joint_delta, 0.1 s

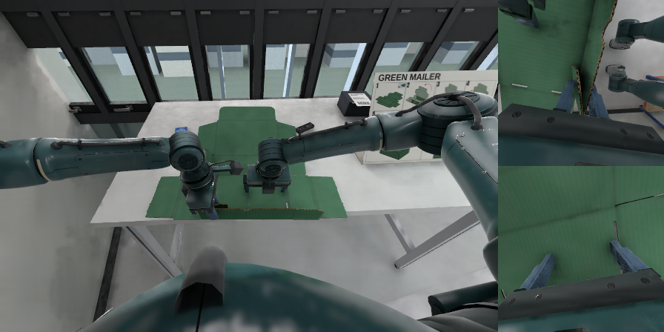R joints 85 32 -111 104 61 -67 90, 474 -128 17, 29 -5 -95, -16 -99 0, 100. L joints 84 25 -101 103 85 -71 -22, 400 28 55, -3 -13 -99, -98 18 1, 25. Torso joints 367. Base. Head -10 46. Camera 107 -14 516, 68 -12 -72, -17 -99 0

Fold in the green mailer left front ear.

R492497496492500508495500 L485491512490495525498496 B500500500
